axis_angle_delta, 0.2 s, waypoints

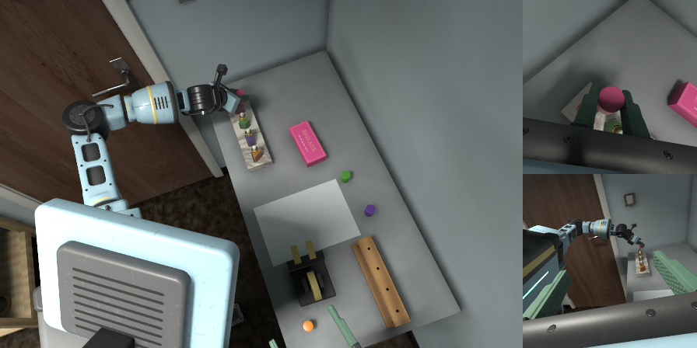R 379 -50 443, -15 99 -7, 99 15 -2, 110. L 451 679 139, 57 34 -74, 50 -86 -1, 28. Base. Camera 388 -40 1171, 3 38 -92, 94 -34 -11

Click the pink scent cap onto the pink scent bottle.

right position: 0.0 0.0 0.0
left position: -0.4 1.2 -0.4; rotation: 0.61 0.59 0.53 0.2; gripper: 1.3
base: 0.0 0.0 0.0
